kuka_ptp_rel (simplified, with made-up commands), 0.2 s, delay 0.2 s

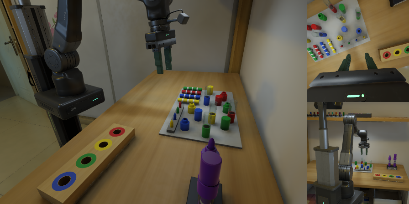R joints -14 36 72 -2 66 15, 624 69 220, 10 0 -99, 0 -100 0, 44. Torso joints 404. Base. Camera 934 -409 370, -55 71 -44, 81 59 -5

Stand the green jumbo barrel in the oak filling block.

PTP_REL {A1 1.07, A2 5.32, A3 -6.36, A4 -0.08, A5 -0.80, A6 -1.07}
